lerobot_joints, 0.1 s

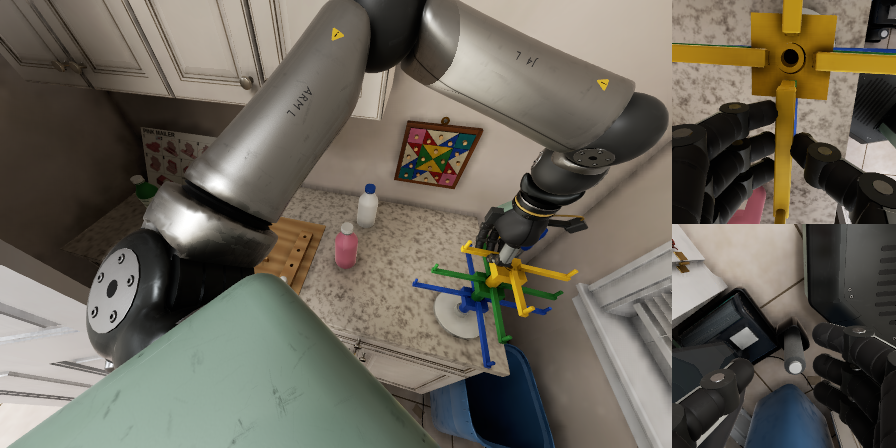R joints 12 29 -123 49 4 -17 27, 60 -327 558, -1 0 -100, 0 100 0, 40, tips 0 -30 145, 23 28 146, 0 28 146, -23 28 146. L joints 123 8 -119 93 -63 26 -158, 557 8 1250, 11 -2 -99, -88 -46 -9, 6, tips 0 12 144, 23 -13 146, 0 -11 146, -23 -10 147. Torso joints 939. Base. Head 45 48. Camera 110 54 1664, 47 47 -74, 70 -71 0
{"right_j1.pos": 12.1, "right_j2.pos": 29.3, "right_j3.pos": -123.1, "right_j4.pos": 48.7, "right_j5.pos": 4.5, "right_j6.pos": -17.4, "right_j7.pos": 27.1, "right_grip.pos": 32, "right_thumb_x.pos": 0.0, "right_thumb_y.pos": -29.9, "right_thumb_z.pos": 144.8, "right_index_x.pos": 23.0, "right_index_y.pos": 27.6, "right_index_z.pos": 146.4, "right_middle_x.pos": 0.0, "right_middle_y.pos": 27.6, "right_middle_z.pos": 146.4, "right_ring_x.pos": -23.0, "right_ring_y.pos": 27.6, "right_ring_z.pos": 146.4, "left_j1.pos": 123.5, "left_j2.pos": 7.6, "left_j3.pos": -118.7, "left_j4.pos": 92.5, "left_j5.pos": -62.8, "left_j6.pos": 25.7, "left_j7.pos": -158.2, "left_grip.pos": 5, "left_thumb_x.pos": 0.0, "left_thumb_y.pos": 12.3, "left_thumb_z.pos": 144.4, "left_index_x.pos": 23.0, "left_index_y.pos": -12.5, "left_index_z.pos": 145.9, "left_middle_x.pos": 0.0, "left_middle_y.pos": -11.5, "left_middle_z.pos": 146.0, "left_ring_x.pos": -23.0, "left_ring_y.pos": -10.3, "left_ring_z.pos": 146.8, "t1.pos": 938.7, "forward.pos": 0.0, "left.pos": 0.0, "turn_left.pos": 0.0, "pan.pos": 44.7, "tilt.pos": 48.0}

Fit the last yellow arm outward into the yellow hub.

{"right_j1.pos": 12.1, "right_j2.pos": 29.3, "right_j3.pos": -123.1, "right_j4.pos": 48.7, "right_j5.pos": 4.5, "right_j6.pos": -17.4, "right_j7.pos": 27.1, "right_grip.pos": 32, "right_thumb_x.pos": 0.0, "right_thumb_y.pos": -29.8, "right_thumb_z.pos": 144.9, "right_index_x.pos": 23.0, "right_index_y.pos": 27.9, "right_index_z.pos": 146.5, "right_middle_x.pos": 0.0, "right_middle_y.pos": 27.9, "right_middle_z.pos": 146.5, "right_ring_x.pos": -23.0, "right_ring_y.pos": 27.9, "right_ring_z.pos": 146.5, "left_j1.pos": 122.9, "left_j2.pos": 7.6, "left_j3.pos": -118.9, "left_j4.pos": 92.8, "left_j5.pos": -62.5, "left_j6.pos": 25.1, "left_j7.pos": -158.0, "left_grip.pos": 0, "left_thumb_x.pos": 0.0, "left_thumb_y.pos": -10.7, "left_thumb_z.pos": 132.4, "left_index_x.pos": 23.0, "left_index_y.pos": 0.7, "left_index_z.pos": 140.7, "left_middle_x.pos": 0.0, "left_middle_y.pos": 0.9, "left_middle_z.pos": 140.6, "left_ring_x.pos": -23.0, "left_ring_y.pos": 3.7, "left_ring_z.pos": 140.9, "t1.pos": 938.8, "forward.pos": 0.0, "left.pos": -0.1, "turn_left.pos": 0.0, "pan.pos": 44.6, "tilt.pos": 48.0}
